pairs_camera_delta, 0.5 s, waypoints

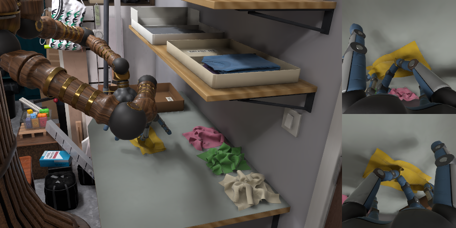R -133 99 1478, -13 77 62, -26 -63 73, 0, tips 0 -14 178, 116 0 177, 0 5 174, -129 0 171. L -211 44 1593, 11 97 19, -59 -9 81, 0, tips 0 2 177, 124 0 174, 0 -15 176, -116 0 177. Camera 1552, 3 -91 -41

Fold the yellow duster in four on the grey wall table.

R: position x=-6 y=+14 z=+2 rotation rx=-1.4 ry=-0.4 rz=+0.9 thumb thumb_x=+0 thumb_y=+27 thumb_z=-19 index index_x=+1 index_y=+0 index_z=-1 middle middle_x=+0 middle_y=-30 middle_z=-25 ring ring_x=+0 ring_y=+0 ring_z=+0 | L: position x=-8 y=+15 z=+3 rotation rx=+0.2 ry=-0.1 rz=+1.6 thumb thumb_x=+0 thumb_y=-26 thumb_z=-20 index index_x=+5 index_y=+0 index_z=-3 middle middle_x=+0 middle_y=+36 middle_z=-27 ring ring_x=+0 ring_y=+0 ring_z=+0
